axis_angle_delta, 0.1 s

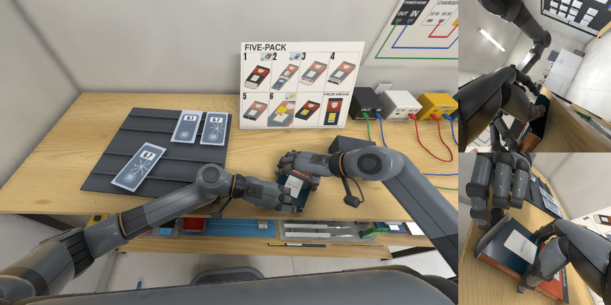R 393 -235 24, 12 4 -99, 60 79 10, 96, tips 17 -12 122, 29 102 125, 6 101 125, -17 101 121. L 309 -178 38, 8 -76 -65, 50 59 -63, 6, tips 21 -29 123, 25 -67 124, 6 -36 73, -12 -33 68. Base. Head -4 53. Camera 123 -5 533, 60 -4 -80, -7 -100 0

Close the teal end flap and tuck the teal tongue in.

right position: 0.1 0.0 0.0; rotation: -0.77 0.38 -0.51 0.2; gripper: 8.2; thumb: 0.2 1.5 0.4; index: 0.1 -0.6 0.1; middle: 0.0 -0.4 -0.1; ring: -0.2 -0.3 0.0
left position: 0.1 0.0 0.8; rotation: -0.68 -0.68 -0.29 0.2; gripper: 0.6; thumb: -0.1 0.0 0.0; index: 0.0 0.0 0.0; middle: 0.0 0.0 0.0; ring: 0.0 -0.1 -0.1
